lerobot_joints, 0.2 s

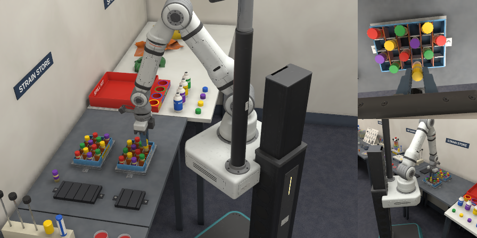R joints -42 28 133 0 19 6, 344 252 98, 1 0 -100, 59 -81 0, 20. Torso joints 532. Base. Camera -846 1051 1190, 63 -52 -57, -66 -75 -4
{"j1.pos": -41.6, "j2.pos": 28.0, "j3.pos": 132.8, "j4.pos": -0.4, "j5.pos": 18.9, "j6.pos": 6.1, "grip.pos": 19, "t1.pos": 532.1, "forward.pos": 0.0, "left.pos": 0.0, "turn_left.pos": 0.0}

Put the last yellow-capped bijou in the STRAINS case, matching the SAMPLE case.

{"j1.pos": -41.6, "j2.pos": 29.8, "j3.pos": 132.9, "j4.pos": -0.5, "j5.pos": 17.0, "j6.pos": 6.1, "grip.pos": 12, "t1.pos": 532.0, "forward.pos": 0.0, "left.pos": 0.0, "turn_left.pos": 0.0}
